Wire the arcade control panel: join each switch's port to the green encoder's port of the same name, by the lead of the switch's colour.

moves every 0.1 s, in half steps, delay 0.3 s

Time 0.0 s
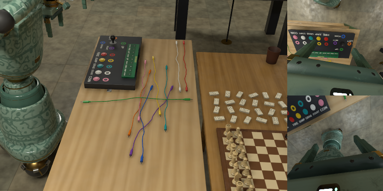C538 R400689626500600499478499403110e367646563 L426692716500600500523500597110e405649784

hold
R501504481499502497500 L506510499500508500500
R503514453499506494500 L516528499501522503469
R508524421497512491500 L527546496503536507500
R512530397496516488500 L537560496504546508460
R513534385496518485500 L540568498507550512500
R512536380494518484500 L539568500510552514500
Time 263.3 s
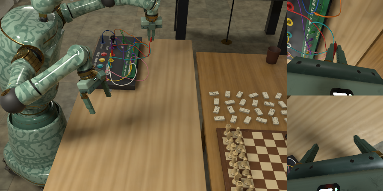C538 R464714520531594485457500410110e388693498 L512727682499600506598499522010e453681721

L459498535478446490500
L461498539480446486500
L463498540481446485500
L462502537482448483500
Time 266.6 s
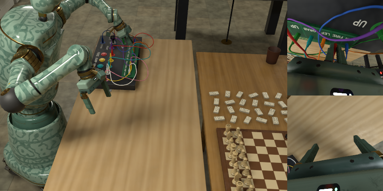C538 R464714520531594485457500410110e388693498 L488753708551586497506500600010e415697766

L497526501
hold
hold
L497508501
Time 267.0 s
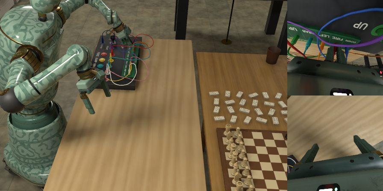C538 R464714520531594485457500410110e388693498 L488755708553585498505499600010e415698766

L497496501
L497494501
hold
hold
hold
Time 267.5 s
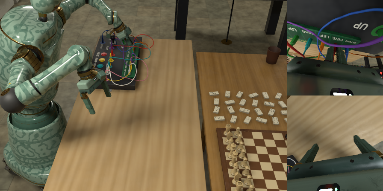C538 R464715520531594485457500410110e388693498 L488755708551586497506500600010e415698766

hold
L497498501
hold
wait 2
L500498500500500500500
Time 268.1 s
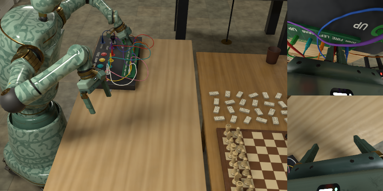C538 R464714520531594485457500410110e388693498 L488755708551586497506500600010e415698766

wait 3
L499498502500500500510
hold
hold
L498500499
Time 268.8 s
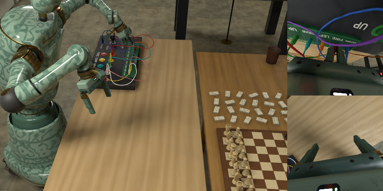C538 R464714520531594485457500410110e388693498 L488755708551586497506500600010e415698766

L496496499
L486478500
L476456503500500500507
L475438505
L477424509500498500513
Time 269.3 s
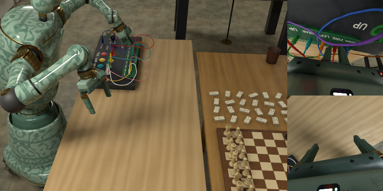C538 R464714520531594485457500410110e388693498 L487753708551586497506500600020e414697766

L484408520
L486398534
L484404552
L483420561
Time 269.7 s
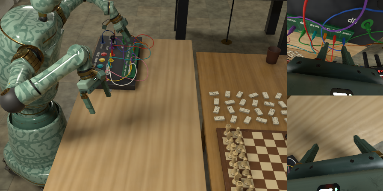C538 R464714520531594485457500410110e388693498 L482739710551586498505500600040e410695768

L486442553
L488462538
L495480521
L498494506500500500500
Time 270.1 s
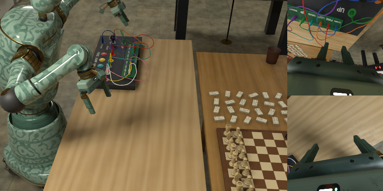C538 R464714520531594485457500410110e388693498 L479720721551586497505500600040e402693770

hold
hold
hold
hold
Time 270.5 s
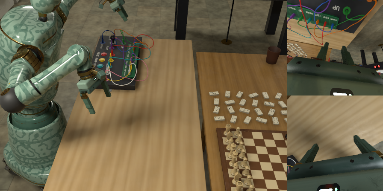C538 R464714520531594485457500410110e388693498 L478717724551586497505500600040e399694771

hold
hold
hold
hold
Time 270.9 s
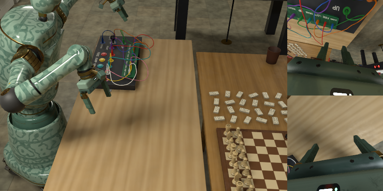C538 R464714520531594485457500410110e388693498 L478717725551586497505500600040e399694771

hold
hold
hold
hold
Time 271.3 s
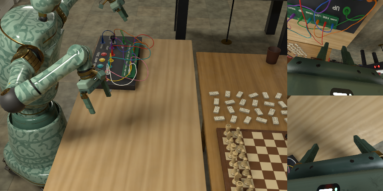C538 R464714520531594485457500410110e388693498 L478717725551586497505500600040e399694771

done
